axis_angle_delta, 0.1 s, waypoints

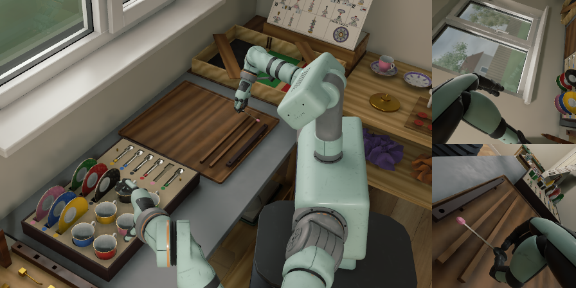R 306 -636 48, 0 0 -100, 42 91 0, 4, tips 15 26 91, 15 49 92, 5 37 55. L 471 309 452, 59 -26 -77, -30 81 -50, 81, tips 13 10 103, 18 -89 104, 3 -90 105. Camera 241 1026 1259, 7 -77 -64, -99 -15 7

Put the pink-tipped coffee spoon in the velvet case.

right position: 4.5 8.0 2.6; rotation: 0.01 -0.01 -1.00 17.4; gripper: 0.0; thumb: 0.1 0.7 -0.3; index: 0.1 -0.7 -0.4; middle: 0.0 0.0 -0.2
left position: 0.0 0.0 0.0; rotation: 0.13 0.30 0.94 0.3; thumb: 0.0 0.0 0.0; index: 0.0 0.0 0.0; middle: 0.0 0.0 0.0
